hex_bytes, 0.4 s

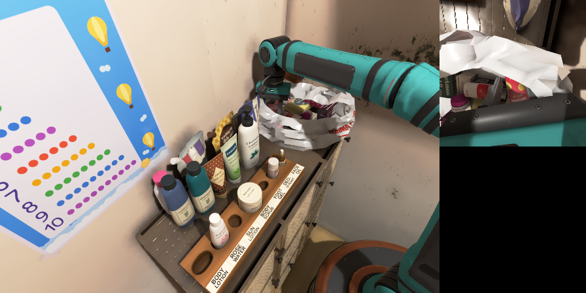R 119 547 684, -6 99 -15, -93 0 36, 44. Camera 601, -9 71 70, 99 13 0

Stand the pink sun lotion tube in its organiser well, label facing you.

8057FB80D8077F1800FFF
